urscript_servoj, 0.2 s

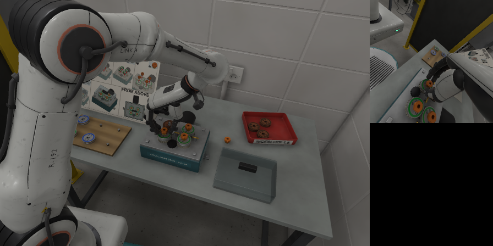R joints 31 21 101 2 97 -163, 491 -143 123, 0 1 -100, 0 100 1, 29, tips 21 41 177, 33 91 178, 9 92 178, -14 57 94, -30 55 85. Torso joints 483. Base. Camera -69 -294 699, 72 10 -68, 18 -98 4
servoj([0.5492, 0.3646, 1.7703, 0.0324, 1.6966, -2.8398])
rq_move(201)
set_thumb([0.021, 0.041, 0.177])
set_index([0.033, 0.091, 0.178])
set_middle([0.009, 0.092, 0.178])
set_ring([-0.014, 0.057, 0.094])
set_little([-0.030, 0.055, 0.085])
set_torso([0.483])
set_base([0.000, 0.000, 0.0000])

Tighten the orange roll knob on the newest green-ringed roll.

servoj([0.5515, 0.3647, 1.7718, 0.0309, 1.6963, -2.8401])
set_thumb([0.020, 0.042, 0.177])
set_ring([-0.014, 0.057, 0.093])
set_base([0.000, 0.000, 0.0004])
